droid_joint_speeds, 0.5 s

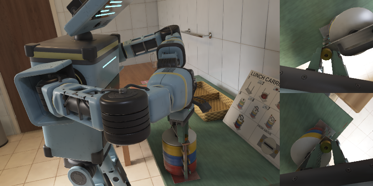R joints 102 41 -97 117 92 -85 -85, 378 -157 1045, 0 0 -100, -33 -94 0, 25. L joints 109 11 -103 110 97 -77 76, 331 -11 1048, 2 0 -100, -34 -94 -1, 26. Torso joints 519. Base. Camera 397 -837 1482, -21 91 -36, 98 18 -11

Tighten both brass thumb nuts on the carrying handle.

[0.01, 0.02, 0.00, 0.02, -0.01, 0.01, 2.08, 0.80, -0.07, 0.01, 0.09, 0.00, -0.06, -0.09, -2.05, 0.79, -0.003, 0.000, 0.000, 0.000]
